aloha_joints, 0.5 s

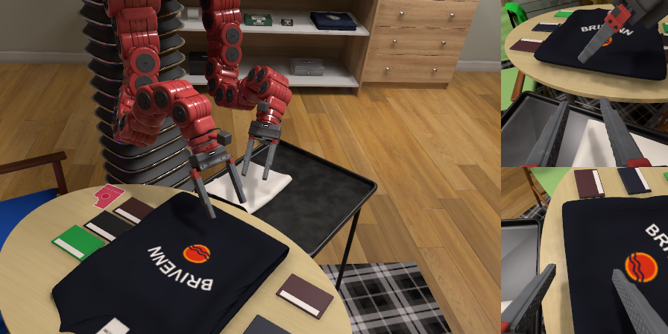R joints 23 7 14 34 39 -39 -164, 593 -311 871, 58 -10 -81, -16 -99 0, 80. L joints -14 6 -11 30 19 -34 139, 559 -166 870, 35 -73 -59, -91 -42 0, 44. Torso joints 613. Camera 1097 -891 1535, -49 65 -58, 77 64 6
[-0.237, 0.110, -0.187, 0.524, 0.333, -0.593, 2.433, 0.54, 0.401, 0.129, 0.240, 0.601, 0.687, -0.675, -2.864, 1.00, 0.613]

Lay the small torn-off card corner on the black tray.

[-0.237, 0.110, -0.186, 0.524, 0.333, -0.593, 2.433, 0.54, 0.354, 0.110, 0.320, 0.587, 0.758, -0.622, -2.804, 1.00, 0.612]
